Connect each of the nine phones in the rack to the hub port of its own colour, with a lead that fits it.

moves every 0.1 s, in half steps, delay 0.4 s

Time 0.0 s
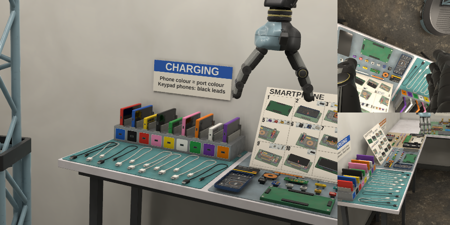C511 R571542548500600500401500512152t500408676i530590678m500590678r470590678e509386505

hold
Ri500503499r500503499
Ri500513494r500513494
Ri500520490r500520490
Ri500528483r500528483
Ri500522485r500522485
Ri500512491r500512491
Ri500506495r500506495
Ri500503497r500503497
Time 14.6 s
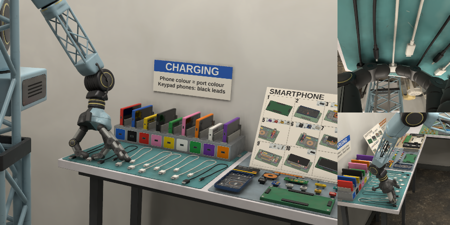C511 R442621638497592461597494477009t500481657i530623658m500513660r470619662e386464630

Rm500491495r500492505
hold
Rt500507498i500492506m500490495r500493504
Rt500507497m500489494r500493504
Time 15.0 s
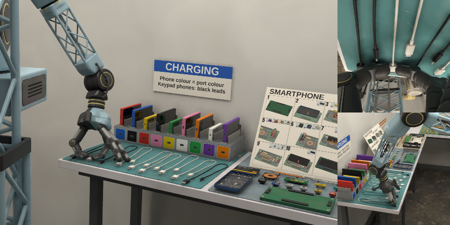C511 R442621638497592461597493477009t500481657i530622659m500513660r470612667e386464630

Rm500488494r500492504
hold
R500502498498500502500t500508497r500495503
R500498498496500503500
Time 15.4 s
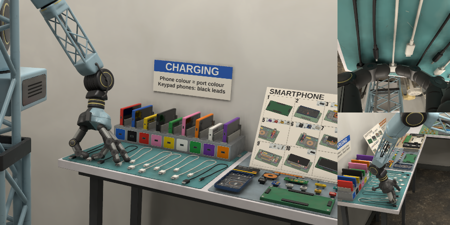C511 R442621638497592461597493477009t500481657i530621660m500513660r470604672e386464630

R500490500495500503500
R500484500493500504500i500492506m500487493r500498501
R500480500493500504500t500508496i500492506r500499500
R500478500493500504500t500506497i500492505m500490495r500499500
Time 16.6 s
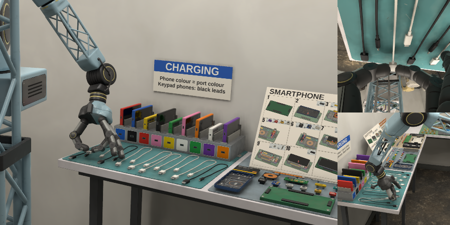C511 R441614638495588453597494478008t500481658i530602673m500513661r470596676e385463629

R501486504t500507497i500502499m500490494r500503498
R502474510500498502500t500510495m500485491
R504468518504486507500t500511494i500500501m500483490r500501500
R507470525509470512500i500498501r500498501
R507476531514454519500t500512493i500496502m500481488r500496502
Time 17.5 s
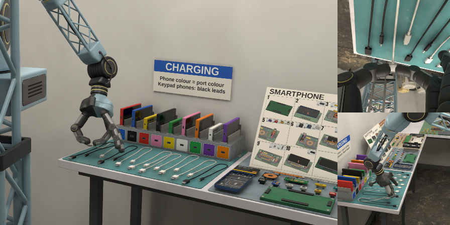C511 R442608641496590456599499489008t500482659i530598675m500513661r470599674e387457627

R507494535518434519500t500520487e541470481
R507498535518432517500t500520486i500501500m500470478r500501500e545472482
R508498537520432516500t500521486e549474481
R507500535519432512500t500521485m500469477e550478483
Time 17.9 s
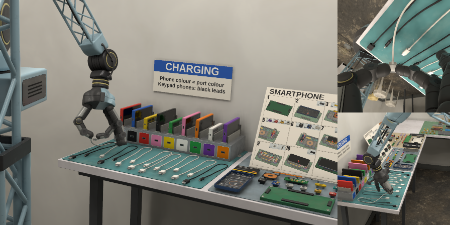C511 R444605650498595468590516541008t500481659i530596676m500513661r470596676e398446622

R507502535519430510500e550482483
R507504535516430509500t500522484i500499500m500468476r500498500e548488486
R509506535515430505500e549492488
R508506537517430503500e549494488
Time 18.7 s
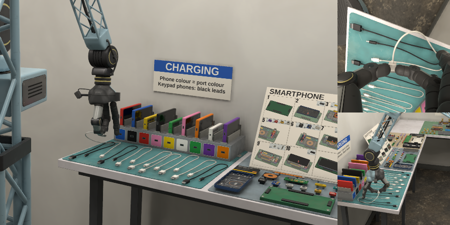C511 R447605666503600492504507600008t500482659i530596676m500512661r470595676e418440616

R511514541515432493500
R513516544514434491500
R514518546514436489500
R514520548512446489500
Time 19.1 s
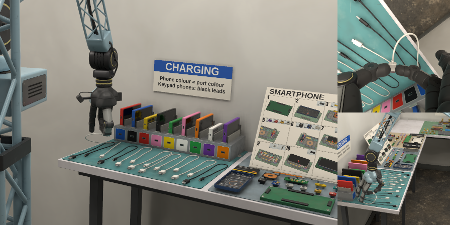C511 R449608675505600505453497588008t500482659i530595676m500512661r470595676e428441614

R516520548508460490500
R517516541505478495500
R515512534
R510506518t500521485i500499501m500470479r500499501
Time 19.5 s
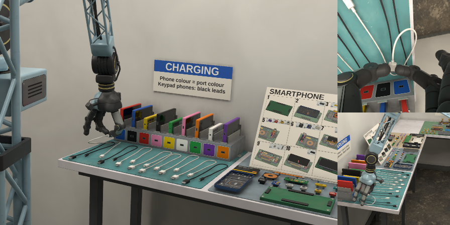C511 R452611685506598517417496555008t500482659i530595676m500512661r470595676e436446615

Rt500518487i500496502m500475483r500496502
Rt500515490i500493503m500479487r500493503
Rt500512492i500495502m500484491r500495502
R500500500i500509496r500509496
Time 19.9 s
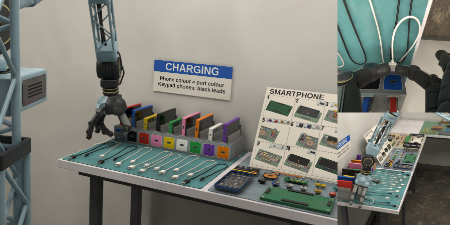C511 R456615694506598521410497543008t500482659i530595676m500512661r470595676e439452617

Ri500520490r500519490
Ri500519490r500519490
Ri500519488r500519488
Ri500518487r500516489
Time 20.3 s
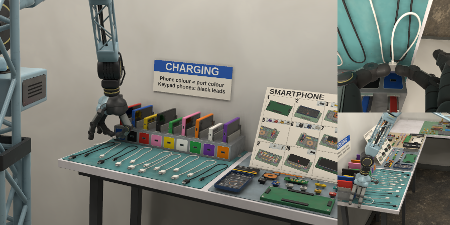C511 R456615694507598521410497543008t500482659i530589678m500512661r470590678e439451617

Ri500515489r500513491
Ri500510492r500509493
Rr500506495
hold
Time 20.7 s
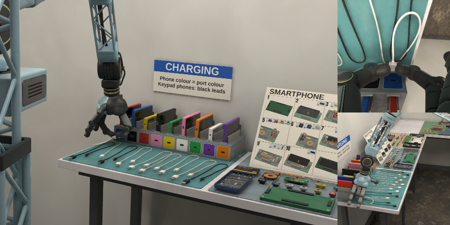C511 R456615694507598521410497543008t500482659i530613666m500513661r470613666e439452617

hold
R500500502500500498500
R501500506499502496500
R501500512499502494500
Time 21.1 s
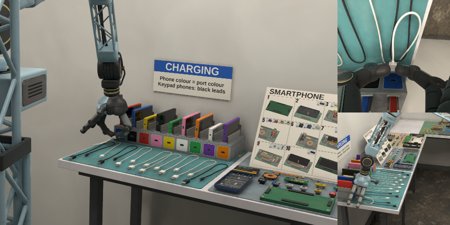C511 R456615694507598521410497543008t500482659i530626656m500513661r470625656e439452617

R501500514499502494500
R501498512499502494500
R502498508499502496500
hold
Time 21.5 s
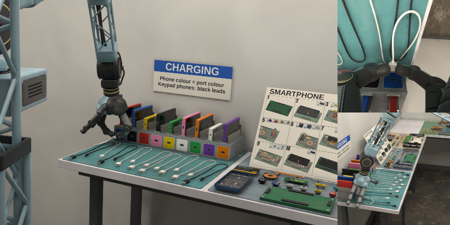C511 R456615695509597520410499544008t500482659i530626656m500513661r470626656e436452618

R500500502
hold
hold
R503496504
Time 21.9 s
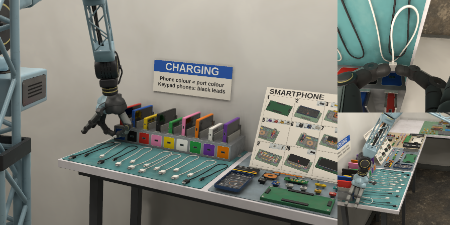C511 R456615697512597520411502545008t500482659i530626656m500513661r470626656e432453620

R506494507498500500500
R504494509
R504494507498502502500
R503496505
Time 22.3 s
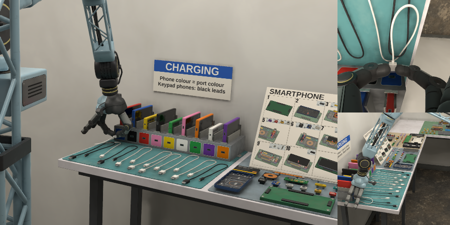C511 R456614697512597520411502545008t500482659i530626656m500513661r470626656e432453620

R503498505
R501502506
R501502504
hold
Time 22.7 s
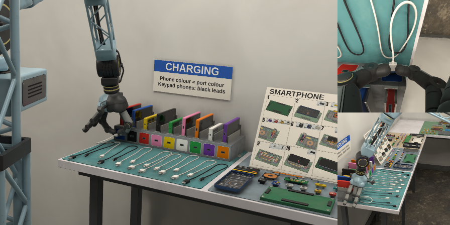C511 R457613699511598518411502546008t500482659i530626656m500513661r470626656e434453620

R503502504
hold
R501500504498500500500
R503500504
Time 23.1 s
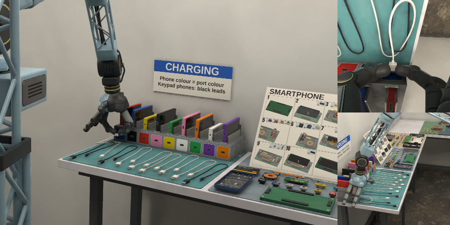C511 R458613700511598518411502545008t500482659i530626656m500513661r470626656e434454620

R503500505
hold
hold
hold
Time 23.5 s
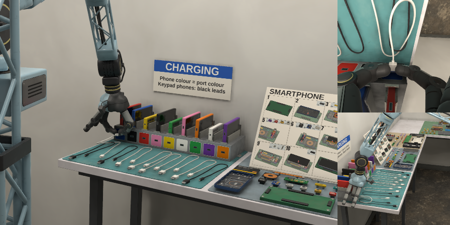C511 R458613700511598517411502545008t500482659i530626656m500513661r470626656e434454620

R503502504502500502500
R503502504506500501500
R503502504506498501500
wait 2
R503500505
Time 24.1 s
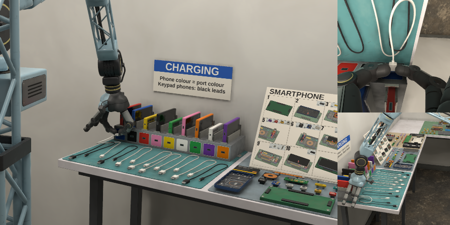C511 R458613700510598518411501546008t500482659i530626656m500513661r470626656e435454619

hold
hold
Rt500509494m500487493
R503500504t500503498m500495498
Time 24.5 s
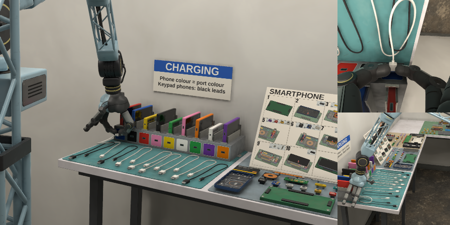C511 R458614700510597520411500545008t500482659i530626656m500513661r470626656e435454619

Rt500499500m500501500
hold
Rt500498500
Rt500498500m500503500
Rt500495500i500499501m500506499r500500501
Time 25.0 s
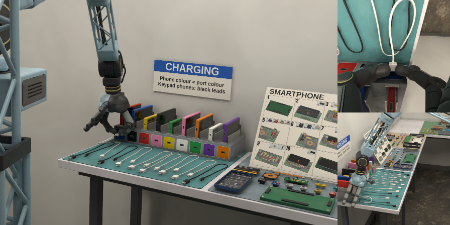C511 R458613701510597521411500545008t500481658i530626656m500513662r470626656e436454619

Rt500496500m500506499
Rt500498499r500499501
hold
Rt500501500
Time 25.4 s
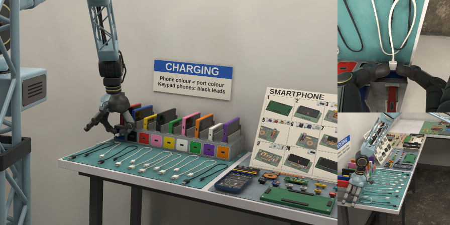C511 R458613701510597521411500545012t500480658i530626656m500515661r470626656e436454619

Rt500501500
R500500498
hold
R498500498
R497500495
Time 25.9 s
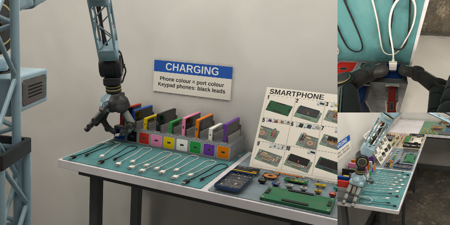C511 R458614701510597521411500545019t500478658i530625657m500520660r470623658e436454619

R496500491502500500500
R496502489508500500500
R494504489514498499500
R496506489518496500500
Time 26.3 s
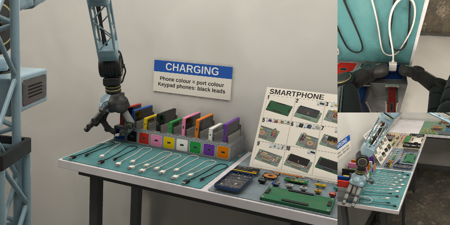C511 R458614700510597520411500545019t500478658i530625657m500520660r470623658e435454619

R494506491522496499500
R498506492524496499500
R496506493524494499500
R496506493524494497500
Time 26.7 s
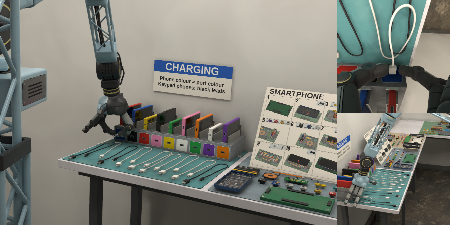C511 R456614698510595530410496543019t500478658i530625657m500520660r470623658e435451618

R499508494524496497500
R497508495524496497500
R497508495522496499500e507514505
R499508496518496498500e511516504
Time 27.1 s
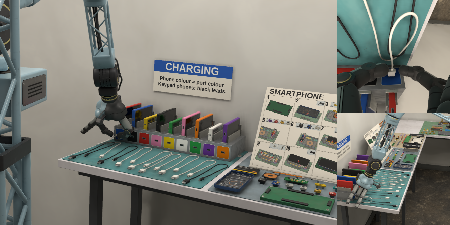C511 R456616697510588546408490539019t500478658i530625657m500520660r470623658e434451618

R500508498514498499500
R498504498
hold
hold
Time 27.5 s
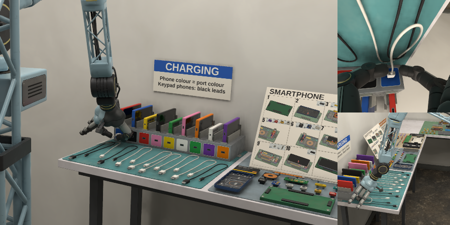C511 R456617696509580560407485534019t500478658i530625657m500520660r470623658e434453619

hold
R500498502t500502500m500498500
R500496502t500505500m500495500
R500494502m500495500
R500496502t500504500m500494500
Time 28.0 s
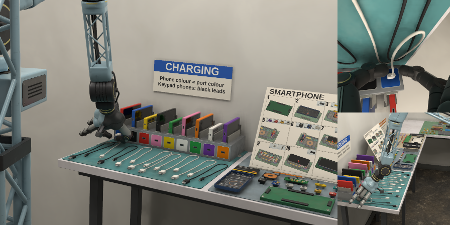C511 R455617696509578562407485533019t500478658i530625657m500520660r470623658e435454619

Rt500503500m500494499
Rt500503500m500494500
Rt500504500m500495500
Rt500504500m500495500
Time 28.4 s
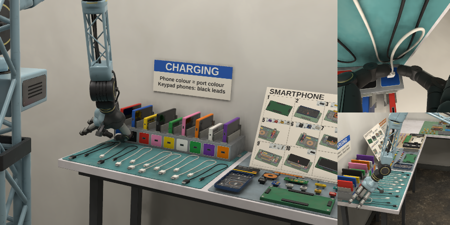C511 R455617697509578562407484533009t500482658i530625657m500515660r470623658e435454619

Rt500504500m500495500
Rt500499500m500494500
Rt500501499m500498499
Rt500506497i500498502m500492495r500499500
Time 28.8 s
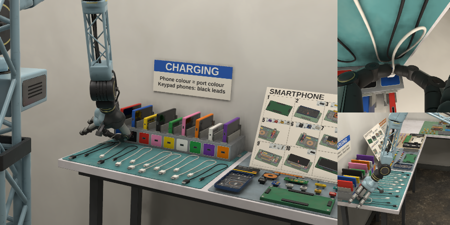C511 R455617697509578562407484533000t500485658i530625657m500509661r470623658e435454619

R501500504t500511494i500494505m500487491r500496503
Rt500513493i500491508m500482488r500493506
R502500508i500492507r500494505
R502500510t500510494i500492506r500495504
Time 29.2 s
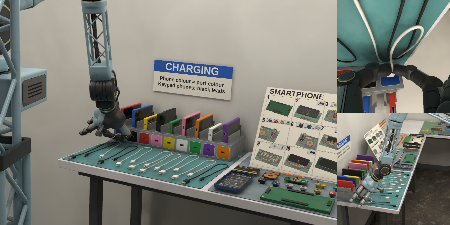C511 R455617696509578562407484533000t500485659i530625657m500507661r470622659e435454619

R503498514i500492506m500484490r500495503
R505498515i500494504r500496503
R506498519i500498501r500497502
R507498521r500495503
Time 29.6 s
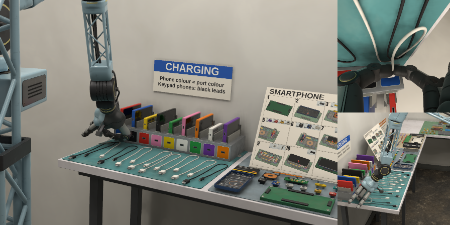C511 R456617697510578562407484534000t500488657i530617664m500506659r470614666e435454619

R506498519r500498501
R507496521r500498501
Ri500504497r500497502
Rt500509496r500496502
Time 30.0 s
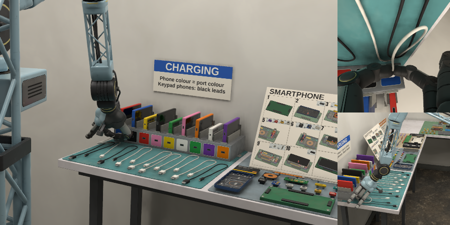C511 R456617698510578562407485534000t500488656i530604673m500506659r470608670e435455619

hold
hold
R504496518t500507497i500503498m500487493r500502499
R501496514t500500499i500513491m500497497r500511493
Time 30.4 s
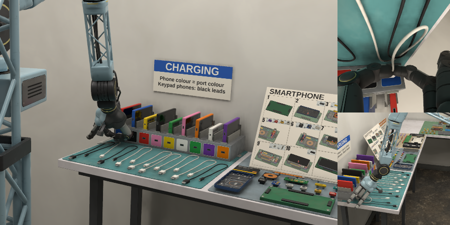C511 R456617698510578562407484534000t500488656i530602674m500506658r470603673e435455620

R500498510t500493502i500521485m500509501r500515490
R499498506t500490502i500519486m500514502r500514490
R499498504t500490502m500514502r500513490
R498498500t500492502i500506495m500508501r500509492
R499496494t500494502i500506495
R498492490t500498501m500499500
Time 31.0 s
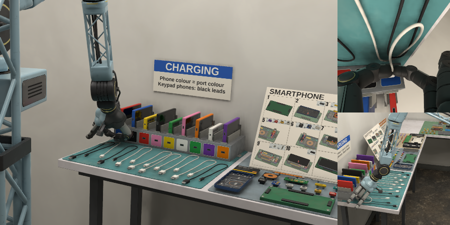C511 R456617698510577562407484534002t500485656i530613667m500510658r470614666e435455620

R497486484t500501500m500499500r500505496
R496480480r500505496
R496478480t500502500
R497482484
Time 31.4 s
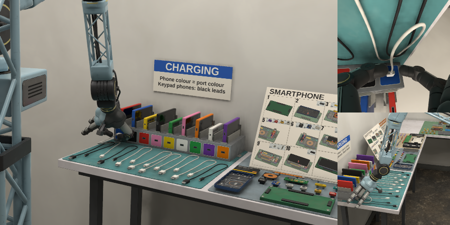C511 R456616698509578562407484534021t500476658i530624658m500520660r470621661e435454619

R498490492
hold
hold
hold
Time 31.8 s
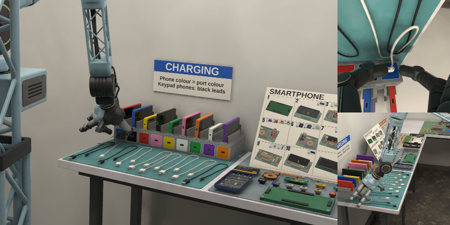C511 R455612694509578562407484533019t500477658i530625657m500520660r470624658e434449617

R497492486
R496486470
R495482458496510509500
R496482452492524520500
R499482445487536527500
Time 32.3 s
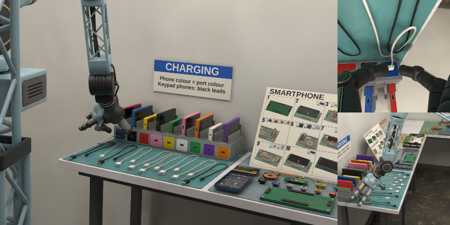C511 R455611693509578562407484533019t500478658i530625657m500520660r470625657e434448616

R498484441485546534500
R502486440483552534500
R506488441483554534500
R504490444480556533500
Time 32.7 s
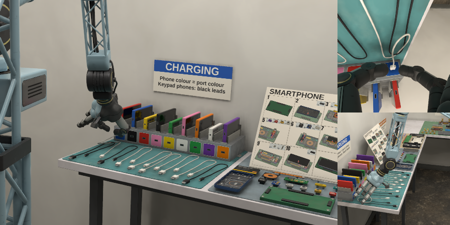C511 R454608684509581558414477545019t500478658i530625657m500520660r470625657e437441610

R507490445480558531500
R507492447480560529500
R508494449479560525500
R510496451480562523500
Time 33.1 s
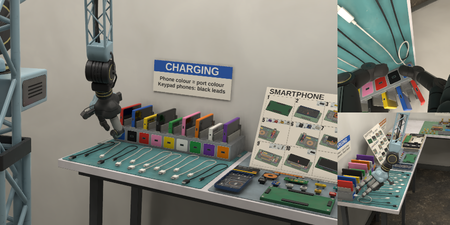C511 R454605670508589545445466577019t500478658i530625657m500520660r470625657e443434602

R511494455479564519500
R511496455477564517500
R511496457477564515500
R514498458478566511500
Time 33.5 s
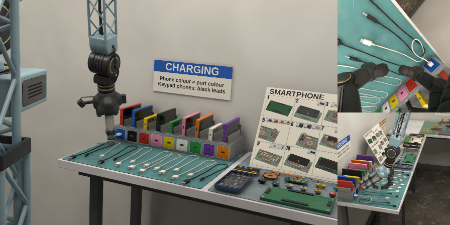C511 R456604658506596529492472596019t500478658i530625657m500520660r470625657e442429599

R516498460477566507500
R514500462476566503500e415518542
R517500464476568501500
R517502464475568497500
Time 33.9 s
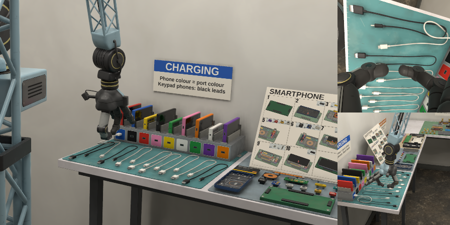C511 R458603649503599514536486592019t500478658i530625657m500520660r470625657e435428601

R519502465474566493500
R518506470474566491500
R519508472473566489500
R519512472472566485500
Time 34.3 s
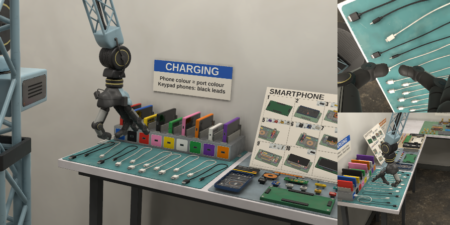C511 R461603639500600494582503558019t500478658i530625657m500520660r470625657e417433611

R519514475474564481500
R516518480475556481500
R513522485480548484500
R508526490487530488500
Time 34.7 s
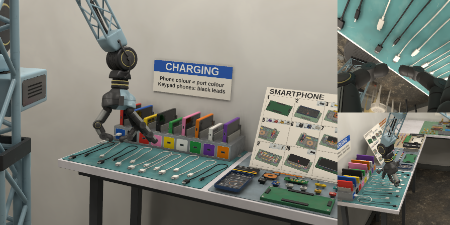C511 R465604632498597476599504510019t500478658i530625657m500520660r470625657e405445621

R505524495492514493500
R502516498
hold
hold
